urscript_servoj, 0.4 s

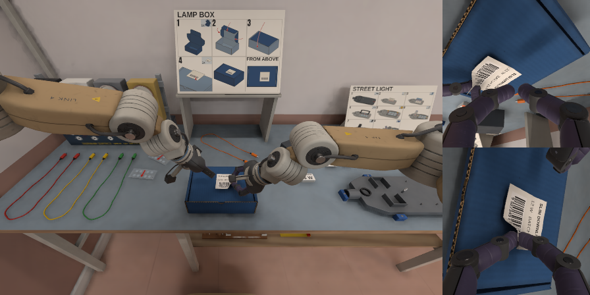R joints 86 23 -94 107 -55 -27 151, 449 -45 906, 41 41 -82, 86 13 50, 0, tips 0 -4 145, 0 7 146. L joints 107 16 -112 101 -47 -8 40, 468 45 945, 35 -36 -87, 71 70 0, 3, tips 0 10 146, 0 -9 146. Torso joints 492. Base. Head 0 41. Camera 107 0 1369, 75 0 -66, 0 -100 0
servoj([1.5080, 0.4089, -1.6442, 1.8720, -0.9628, -0.4717, 2.6295]) # right
rq_move(255) # right
set_thumb([0.000, -0.004, 0.145]) # right
set_index([0.000, 0.007, 0.146]) # right
servoj([1.8724, 0.2824, -1.9478, 1.7654, -0.8234, -0.1347, 0.6906]) # left
rq_move(249) # left
set_thumb([0.000, 0.010, 0.146]) # left
set_index([0.000, -0.009, 0.146]) # left
set_torso([0.492])
set_base([0.000, 0.000, 0.0000])
set_head([0.0014, 0.7197])

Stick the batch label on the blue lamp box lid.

servoj([1.5193, 0.3761, -1.6276, 1.7720, -1.0090, -0.3405, 2.6336]) # right
set_thumb([0.000, 0.011, 0.137]) # right
set_index([0.000, -0.016, 0.133]) # right
servoj([1.8721, 0.2824, -1.9480, 1.7646, -0.8230, -0.1343, 0.6898]) # left
rq_move(248) # left
set_index([0.000, -0.010, 0.147]) # left
set_base([0.000, 0.000, 0.0001])
